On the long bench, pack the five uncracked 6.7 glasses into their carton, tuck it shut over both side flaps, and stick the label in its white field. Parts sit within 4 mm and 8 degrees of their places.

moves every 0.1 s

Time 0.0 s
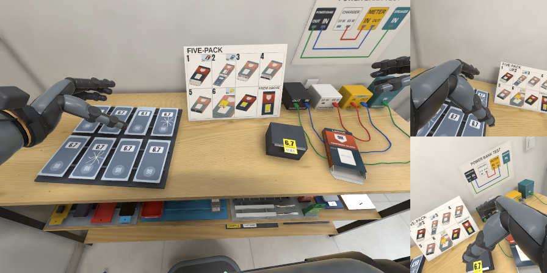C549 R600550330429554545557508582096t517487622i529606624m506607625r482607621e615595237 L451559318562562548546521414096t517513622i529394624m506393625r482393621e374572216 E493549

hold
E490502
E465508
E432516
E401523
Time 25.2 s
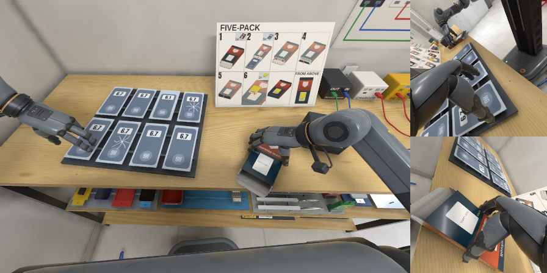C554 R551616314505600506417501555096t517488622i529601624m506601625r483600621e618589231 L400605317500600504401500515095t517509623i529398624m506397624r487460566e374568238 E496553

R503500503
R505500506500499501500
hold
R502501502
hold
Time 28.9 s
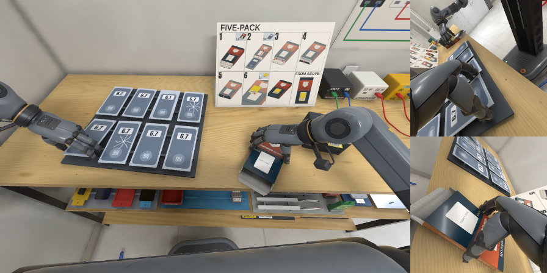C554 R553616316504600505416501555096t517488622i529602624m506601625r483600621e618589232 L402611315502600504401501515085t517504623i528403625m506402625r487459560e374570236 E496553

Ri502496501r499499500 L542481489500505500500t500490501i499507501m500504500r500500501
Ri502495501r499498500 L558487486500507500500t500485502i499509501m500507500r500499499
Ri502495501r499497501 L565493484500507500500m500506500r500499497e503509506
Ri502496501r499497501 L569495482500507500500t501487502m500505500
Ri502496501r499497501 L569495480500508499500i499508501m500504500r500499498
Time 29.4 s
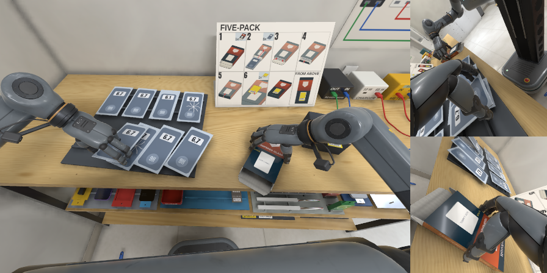C554 R553616316504600506416500555096t516488622i529601624m506601625r483600621e618589232 L435606306501600504404500527083t517503624i528404625m506404625r487458558e375572238 E496553

Ri502496501r499498500 L567497477500508499500t501488501
Ri502496501r499498500 L567498475500507499500t501487501r500500499
Ri502496501r499498500 L565499471500507499500e512518525
Ri502496501r499498500 L564501467500507499500e516521527
Rt500509503i502496501r499497501 L562503463500507499500t501489501i500507501e519520529
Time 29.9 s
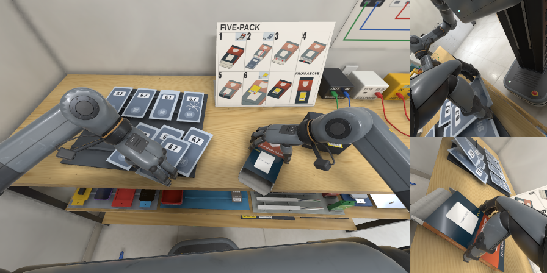C554 R553616316504600506416500555096t516488622i529601624m506601625r483600621e618589232 L469605290501600503408500540083t517503623i528404625m506403625r486457557e380579251 E496553

Ri502496501r499497501 L560504460500507499500t501490501i500506501m500503500e522519531
Rt500510503i502496501r499497501 L559504458500506499500t501491501m500502500e528521534
Ri502496501r499498500 L557505457500506499500t501492501i500505501e535522535
Ri502496501r499499500 L557505457500506499500t501493501m500502500
Ri502496501r499499500 L556505458500506499500t500494501i500505501r500500501
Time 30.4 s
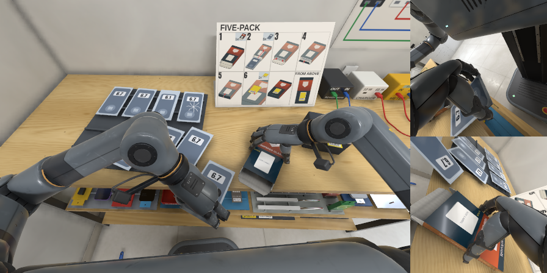C554 R553616316504600505416501555096t516487622i529601624m506601625r483601621e618589232 L499608268501600503414500551084t517503623i528403625m506403625r486457557e397590270 E496553

Ri502496501r499498500 L550506461500506499500m500501500
Ri502496501m499497500r499498500 L537506471500504500500
Ri502496501m499497500r499497501 L518503487500502500500t501493501m500502500
Ri502496501m499497500r499497501 L504501497t501492501
Ri502496502r499497501 Li500506500m500503500
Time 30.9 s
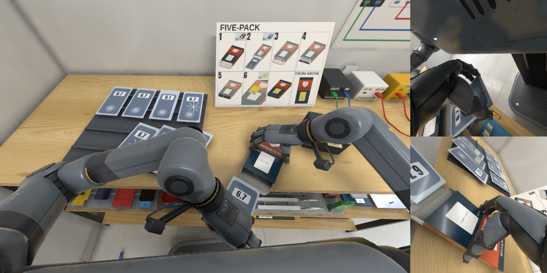C554 R553616316504600505416501555096t516487622i529602624m506601625r483600621e618589232 L512610258501600503417499555084t517503623i528403625m506403625r486457558e413594280 E496553

Ri502496502r499498500
Ri502495501m499497500r499498500 L501500501500500499500
R500502500i501494501m499497500r499498500 L501501501t500493501i500504501m500501500
Rt501510503i501494501m499497500r499498500e498495495 L500501500t500495501i500503501r500501501e498497495
R500502500i502495501m499497501r499498501e497490493 Lt500496501r500501502e496492492
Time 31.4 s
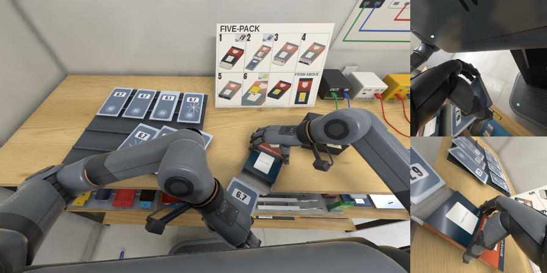C554 R553618316504600505416500555096t516487622i529601624m506601625r483600621e618590231 L512612258502600503417500555084t517504623i528403624m506403625r487458558e413596279 E496553

Ri502496501m499497501r499497501e497488493 Lt501497501i500503501m500501500r500501503e495488492
Ri502496501m499497500r499497501e497488493 Lt501495501i500504501e495487492
Ri502496501m499497500r498498500e496488493 Lt501492501i500505501m500502500r500500501e495487492
Ri502496501m499497500r498499500e496489493 Lt500488501i500507501m500504500r500500499e496488493
R500501500i502496501m499497500r498499500e497491495 L499500500i500508501r500499497e497490494
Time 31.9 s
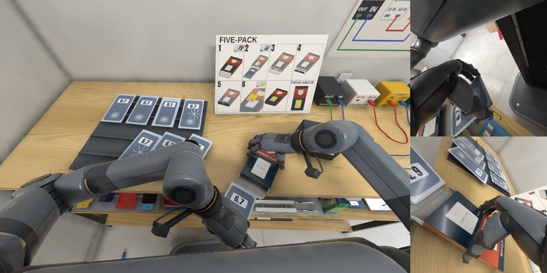C554 R553627316504600505416500555096t517487622i529602624m506601625r483601621e616592229 L512621258502600503417500555083t517503623i528403625m506403625r487459560e410598275 E496553

Ri502496501m499497500r499498500e498494496 Le498493496
R500501500i502496501m499497500r499498500 Lt501492501i500506500m500503500r500499498
Ri502496502m499497501r499498500 Lt501493501i500505500
Ri502496502m499497501r499497501 Lt501494501i500504501m500502500
Ri501495502m499497501r499497501 Lt501496501i500503501m500501500r500501501
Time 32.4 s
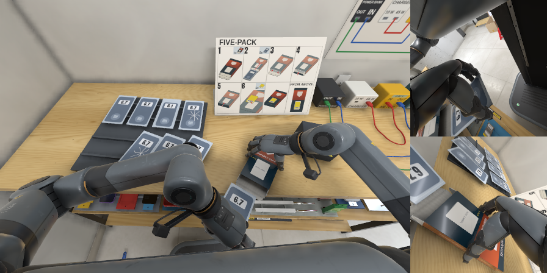C554 R553628316504600505416500555096t517487622i529604624m506601625r483601621e616592229 L512622258502600503416500555084t517503623i528403624m506403625r486457557e409598274 E496553

Ri501493501m499497500r499497501 Lt501497501r500501502
Ri501493501m499497500r498498500 Lr500501503
Ri501494501m499497500r498499500 L501502500502501498500t500494501i500505501
Ri502496501m499497500r498498500 L502504500504501496500t500490501i500506501m500503500
Ri502496501m499497500r498498500 L502506500506501495500t500489501i500506501r500499498
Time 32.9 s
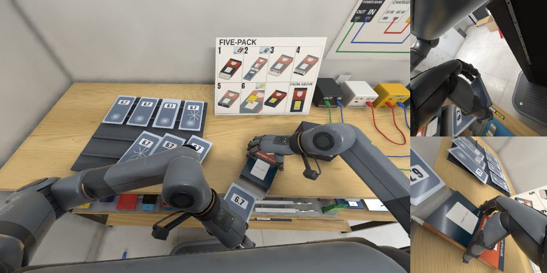C554 R553629316504600505416500555096t517487622i529602624m506601625r483601621e616592228 L512623258506600507417501556083t517503623i528404625m506403625r487459560e408598273 E496553

Ri502496501m499497500r498497501 L502507499507502494500m500504500
Ri501495501m499497500r498497501 L502507500507502493500t501491502r500499497
Ri501496501m499497500r498497501 L502507500507502493500t501493502i500505501m500503501
Ri502496502m499497501r498498500 L502507500506502494500t501494501m500502500
Ri502496502m499497501r498498500 L502505500504501496500t501491501i500506501m500503500
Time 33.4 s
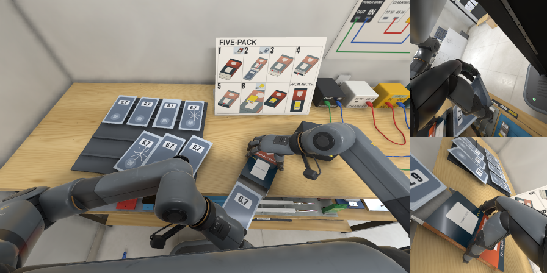C554 R553628316504600505416501555096t517488622i529603624m506601625r483601621e616592229 L514627258518597519419504559084t517504624i528404625m506403625r486457557e404599267 E496553

Ri501495501m499497500r498498500 L501503500503501498500t501486501i500508501m500505500
Ri501493501m499497500r498498500 Lt501485501i500509501m500506500
Ri501493501m499497500r498498500 L500500500500500499500t501486501
Ri501494501m499498500r498498500 Lt500489501i500507501m500505500
Ri501495501m499499500r498498500 Lt500491501i500506501m500503500
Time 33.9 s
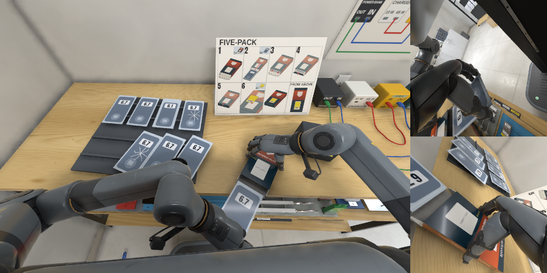C554 R552628316503600506416500555096t516487622i529603625m506600625r483599621e616592228 L514628258520596520420504559083t517503623i528404625m506403625r486457557e402599266 E496553

Ri501495501m499499500r498498501 Lt500493501i500505500m500502500
Ri501495501m499499500r498498501 L500503498501499500500t501494501i500504500
Rt501511503i501495501m499499500r498498500 L500506497503499499500t501495501i500504501m500501500r500500501
Ri501495501m499499500r498499500 L503507501503499498500t501496501i500503501r500501502
Ri501495501m499499500r498499500 L506506507502500498500r500501503
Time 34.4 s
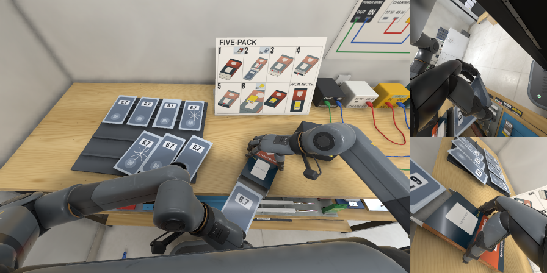C554 R553628316503600506416500555096t517487622i529603625m506600625r483600621e616592228 L515630258521595523419504558084t517504623i528403624m506403625r487458558e402600264 E496553

Ri501495501m499498500r498498500 L512503516501500499500t500494501i500504501
Ri501495501m499498500r498498500 L517501525t500492501i500505501m500502500r500500501
Ri501495501m499499500r498498500 L520500530t500490501i500506501m500503500r500500499
Ri501495501m499499500r498498501 L521499531i500507501r500499498
Ri501495501m499499500r498498501 L520499529r500499497
